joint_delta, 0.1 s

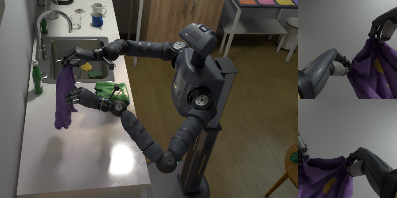R joints 87 17 -62 94 9 -67 61, 692 12 451, 80 15 -58, 57 11 81, 0, tips 16 47 121, 21 59 126, 4 56 124, -12 53 122, -27 55 109. L joints 64 44 -47 107 12 -37 73, 683 144 393, 77 -46 -45, -54 -8 -84, 0, tips 16 -40 125, 22 -52 126, 3 -48 126, -13 -47 122, -27 -49 110. Torso joints 754. Base. Camera 697 1313 1434, -23 -71 -66, -97 21 11

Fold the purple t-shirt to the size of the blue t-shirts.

R505483494501467450515500t502512494i499486495m500497499r500500500l500500500 L430449552527397458565500t502474489i497515494m501508496r500500500l500500500
